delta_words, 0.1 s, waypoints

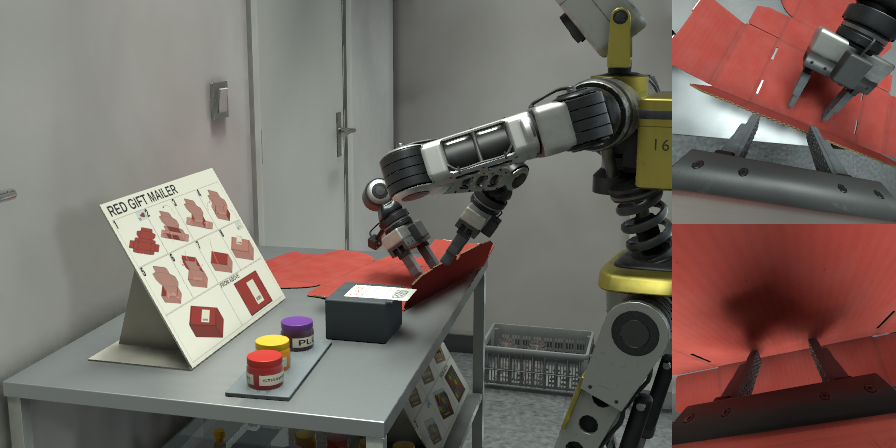R 191 516 1939, 52 80 -31, 51 0 86, 67. L 225 446 1862, -48 84 27, 38 -8 92, 66. Base. Camera 1355, 0 20 98, 100 2 0

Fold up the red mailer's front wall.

R left 7 up 26 away 12 tipaway 0 L left 6 up 12 near 37 tipaway 2 ccw 15 tipright 10 B500500500
